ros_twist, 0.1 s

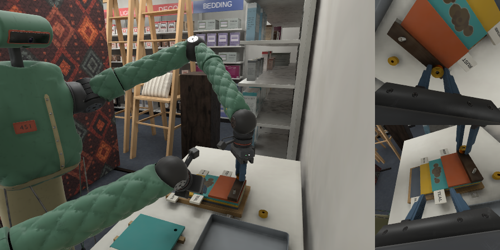R 690 250 96, -22 73 -64, 96 28 0, 60. L 755 445 79, 0 -1 -100, -74 67 0, 28. Camera 1125 -296 530, -61 73 -30, 77 64 -1

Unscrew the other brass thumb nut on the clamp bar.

right_twist: {linear: {x: 0.001, y: -0.004, z: 0.000}, angular: {x: 0.00, y: 0.00, z: 0.00}}
right_gripper: {position: 0.060}
left_twist: {linear: {x: 0.002, y: -0.004, z: 0.001}, angular: {x: 0.01, y: -0.01, z: 2.05}}
left_gripper: {position: 0.001}
